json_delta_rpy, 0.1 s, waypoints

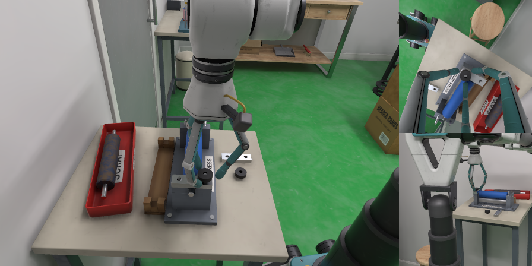R 497 -38 113, 0 0 -100, 99 -16 0, 38, tips 0 -25 199, 22 12 200, -22 13 199. Camera 569 296 468, -14 -79 -60, -99 14 3

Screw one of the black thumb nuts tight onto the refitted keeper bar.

{"arm": {"position": {"x": -0.3, "y": -0.4, "z": 0.0}, "rotation": {"roll": -0.4, "pitch": -0.2, "yaw": 49.0}, "thumb": {"thumb_x": 0.0, "thumb_y": 0.0, "thumb_z": -0.2}, "index": {"index_x": 0.4, "index_y": 0.1, "index_z": 0.1}, "middle": {"middle_x": -0.1, "middle_y": -0.1, "middle_z": 0.2}}}
